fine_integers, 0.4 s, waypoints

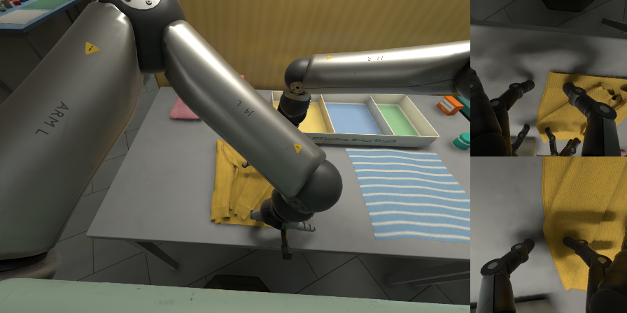R 513 -110 21, -18 8 -98, 2 100 7, 42, tips 0 -31 145, 23 102 129, 0 29 147, -23 102 129. L 333 -91 22, 22 0 -98, 0 100 0, 42, tips 0 31 145, 23 -101 130, 0 -29 147, -23 -99 132. Base. Head 3 52. Camera 130 2 558, 61 3 -79, 5 -100 0
51316,-11019,2142,-248,-29536,-1122,4225,0,-3082,14532,2303,10214,12918,0,2913,14687,-2303,10212,12911,33347,-9118,2232,-5,29248,-23,4171,0,3053,14512,2303,-10131,13037,0,-2889,14654,-2303,-9945,13197,0,0,0,513,9070

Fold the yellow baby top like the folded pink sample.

51211,-11001,1905,-249,-29534,-1121,4204,0,-3096,14526,2303,10243,12893,0,2926,14683,-2303,10227,12899,33374,-9105,2032,-3,29251,-20,4147,0,3067,14506,2303,-10347,12825,0,-2899,14648,-2303,-10285,12859,2,-4,1,518,9068
